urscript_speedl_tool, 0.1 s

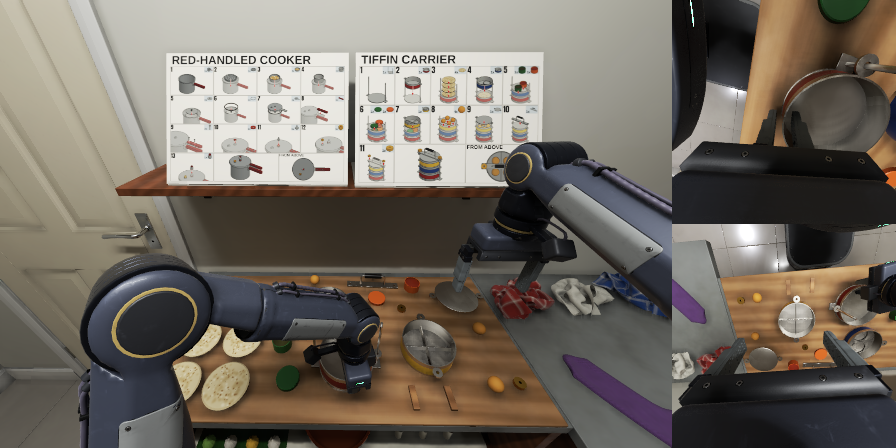R 288 328 329, 0 100 0, -100 0 0, 110. L 35 598 292, 0 100 0, -18 0 98, 20. Base. Head 0 31. Camera 652, 0 51 86, 100 0 0

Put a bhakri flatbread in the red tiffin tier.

speedl(in_tool([0.000, 0.000, 0.000, 0.00, 0.00, 0.00]), a=5) # right
rq_move(0) # right
speedl(in_tool([-0.005, 0.004, -0.122, 0.00, 0.00, 0.00]), a=5) # left
rq_move(208) # left
set_base([0.000, 0.000, 0.00])
set_head([0.00, 0.00])
